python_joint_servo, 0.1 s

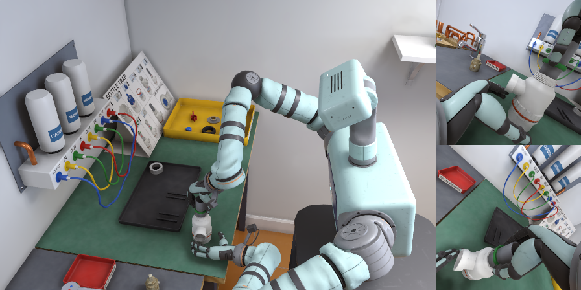R joints 124 32 -100 104 -132 104 -88, 492 -9 138, -4 -4 -100, 88 -47 -1, 34, tips 12 12 104, 17 60 105, 4 58 106. L joints 72 43 -101 124 122 102 -24, 469 21 27, 54 -78 -32, -83 -56 0, 80, tips 13 7 104, 17 -86 105, 4 -85 105. Torso joints 182. Base. Camera 343 818 991, 9 -80 -60, -99 -11 0
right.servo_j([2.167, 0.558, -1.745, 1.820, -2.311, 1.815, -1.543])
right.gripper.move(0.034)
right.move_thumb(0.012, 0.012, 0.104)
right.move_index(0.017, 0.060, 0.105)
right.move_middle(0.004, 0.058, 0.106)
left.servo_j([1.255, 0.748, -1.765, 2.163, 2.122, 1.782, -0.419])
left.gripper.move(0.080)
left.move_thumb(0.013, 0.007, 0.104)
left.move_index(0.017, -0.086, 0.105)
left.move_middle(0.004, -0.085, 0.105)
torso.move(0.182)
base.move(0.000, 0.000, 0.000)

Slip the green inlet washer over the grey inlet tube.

right.servo_j([2.140, 0.545, -1.759, 1.826, -2.335, 1.801, -1.509])
right.gripper.move(0.019)
right.move_thumb(0.013, 0.021, 0.103)
right.move_index(0.017, 0.055, 0.104)
right.move_middle(0.003, 0.055, 0.105)
left.servo_j([1.255, 0.748, -1.765, 2.164, 2.121, 1.783, -0.420])
left.move_thumb(0.013, 0.008, 0.104)
left.move_index(0.017, -0.087, 0.105)
